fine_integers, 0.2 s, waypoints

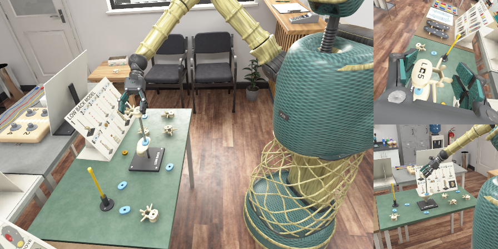R 814 -232 307, 39 71 -58, 87 -49 0, 80. Base. Camera 885 669 860, -26 -76 -60, -92 38 -8
81392,-23153,30673,-21095,-12337,-10789,8023,0,0,0

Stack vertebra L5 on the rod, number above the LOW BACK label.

81332,-23089,21228,-21026,-12377,-10791,6785,-30,1,10
